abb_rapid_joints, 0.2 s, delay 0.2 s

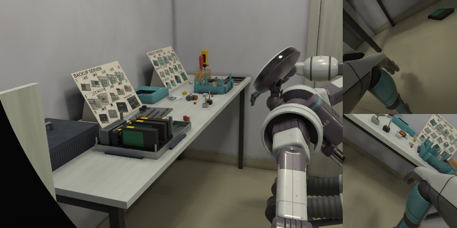R joints 118 147 -61 143 113 -50 0, 372 -516 736, 0 -1 -100, 100 0 0, 119, tips 21 -28 143, 30 144 145, 6 145 145. L joints 24 73 -62 116 -37 -61 136, 288 443 84, 2 -1 -100, -87 -49 -1, 119, tips 21 13 152, 30 -129 154, 6 -129 155. Torso joints 18. Base. Camera 69 1598 1325, 39 -87 -29, -92 -40 -4
T_ROB_R: MoveAbsJ [117.8,146.9,-61.4,143.0,113.4,-50.0,-0.3], vmax, fine, tool0;
T_ROB_R: g_MoveTo 119.0;
T_ROB_R: Set_thumb [21.4,-28.3,143.1];
T_ROB_R: Set_index [30.5,143.9,144.8];
T_ROB_R: Set_middle [6.2,144.8,145.1];
T_ROB_L: MoveAbsJ [23.7,73.4,-61.7,115.6,-36.8,-61.1,135.6], vmax, fine, tool0;
T_ROB_L: g_MoveTo 119.0;
T_ROB_L: Set_thumb [21.3,13.2,152.0];
T_ROB_L: Set_index [29.8,-128.7,153.9];
T_ROB_L: Set_middle [5.8,-129.3,154.6];
Set_torso [18.4];
Set_base [0.0,0.0,0.0];

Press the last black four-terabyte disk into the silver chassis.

T_ROB_R: Set_thumb [21.8,-28.4,143.2];
T_ROB_R: Set_middle [6.2,144.2,145.8];
T_ROB_L: MoveAbsJ [27.0,69.3,-58.4,112.3,-43.8,-53.1,134.2], vmax, fine, tool0;
T_ROB_L: Set_thumb [21.5,13.2,152.2];
T_ROB_L: Set_index [29.7,-129.4,153.5];
T_ROB_L: Set_middle [5.7,-129.5,154.5];
Set_base [0.2,-0.2,0.0];
